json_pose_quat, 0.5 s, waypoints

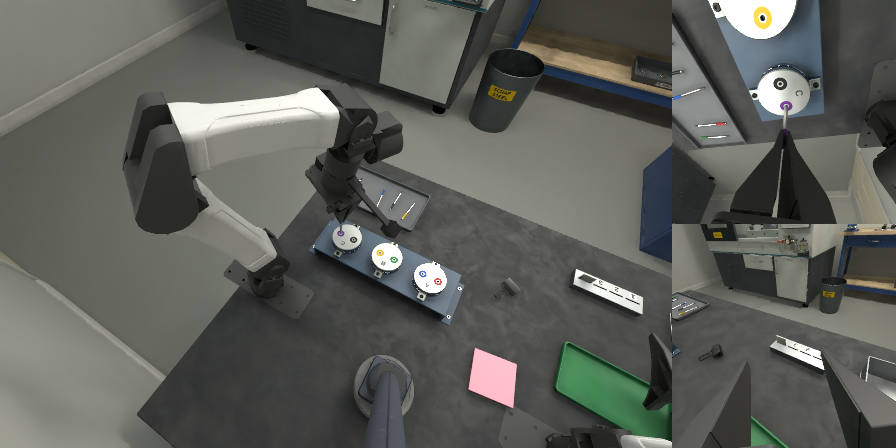R 283 -368 128, 80 53 -27, 58 -80 14, 75. L 220 210 113, 11 24 -96, -91 41 0, 4. Camera -99 36 633, 48 28 -83, 51 -86 0
{"right": {"position": [0.283, -0.368, 0.128], "rotation": [0.131, -0.745, -0.283, -0.589], "gripper": 0.075}, "left": {"position": [0.220, 0.210, 0.113], "rotation": [0.112, -0.539, 0.831, 0.073], "gripper": 0.004}}

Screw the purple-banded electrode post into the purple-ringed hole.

{"left": {"position": [0.220, 0.211, 0.113], "rotation": [0.128, -0.056, 0.990, 0.010], "gripper": 0.001}}
